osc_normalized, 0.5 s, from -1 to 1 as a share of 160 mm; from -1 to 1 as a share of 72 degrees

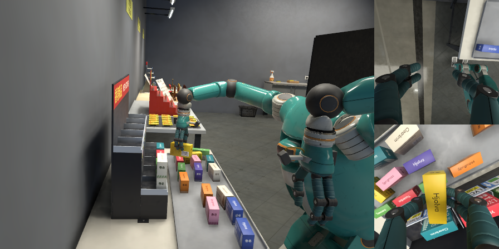R 505 -349 891, -1 -1 -100, 44 90 -1, 31, tips 0 -24 146, 12 24 147, -12 24 147. L 302 437 992, 0 0 -100, 1 -100 0, 62, tips 0 40 145, 12 -39 146, -12 -39 146. Base. Camera 638 997 1293, -11 -97 -21, -99 10 6

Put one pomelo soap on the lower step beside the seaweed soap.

[0.083, -0.749, 0.043, 0.012, -0.014, -0.545, 0.74, 0.000, 0.000, 0.000, 0.000, 0.000, 0.000, 0.000, 0.000, 0.000, 0.000, 0.000, 0.000, 0.000, 0.000, 0.000, 0.02, 0.000, 0.000, 0.000, 0.000, 0.000, 0.000, 0.000, 0.000, 0.000, 0.000, 0.000, 0.000]
